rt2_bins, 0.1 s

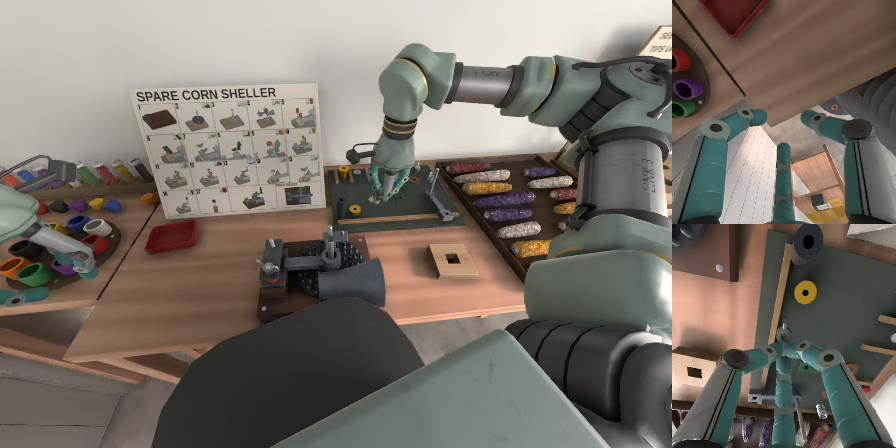R 442 -296 83, 0 0 -100, 82 -57 0, 0, tips 0 -8 146, 8 5 146, -6 3 146. L 395 266 149, 1 1 -100, -27 -96 -1, 45, tips 0 30 146, 27 -15 147, -26 -16 146. Base. Head -22 47. Camera 98 -30 428, 63 -25 -73, -37 -93 0

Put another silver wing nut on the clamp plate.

0 125 146 133 128 128 151 255 128 128 128 128 128 128 128 128 128 128 128 128 128 128 128 174 128 128 128 128 128 128 128 128 128 128 128 128 128 128
